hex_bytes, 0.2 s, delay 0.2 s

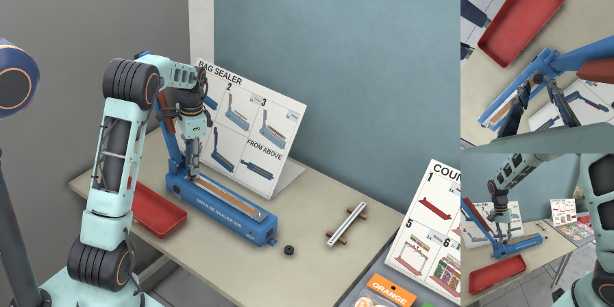R -93 1020 1240, -1 100 -1, -34 0 94, 37. Base. Camera 1143, 1 62 78, 100 -1 0

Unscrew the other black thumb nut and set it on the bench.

7F9806875800800800BC2800800800
